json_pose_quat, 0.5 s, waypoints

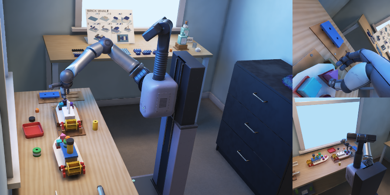R 508 -236 83, -6 1 -100, -3 -100 0, 30, tips 12 18 104, 20 61 105, 5 61 105, -8 34 55. Base. Camera 757 1561 1063, -34 -82 -46, -94 33 11
{"arm": {"position": [0.508, -0.236, 0.083], "rotation": [0.002, -0.999, 0.016, 0.028], "gripper": 0.030, "thumb": [0.012, 0.018, 0.104], "index": [0.020, 0.061, 0.105], "middle": [0.005, 0.061, 0.105], "ring": [-0.008, 0.034, 0.055]}, "base": [0.000, 0.000, 0.000]}

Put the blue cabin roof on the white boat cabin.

{"arm": {"position": [0.530, -0.332, 0.086], "rotation": [-0.002, -0.998, 0.003, -0.065], "gripper": 0.073, "thumb": [0.012, -0.003, 0.104], "index": [0.020, 0.082, 0.105], "middle": [0.005, 0.082, 0.105]}}
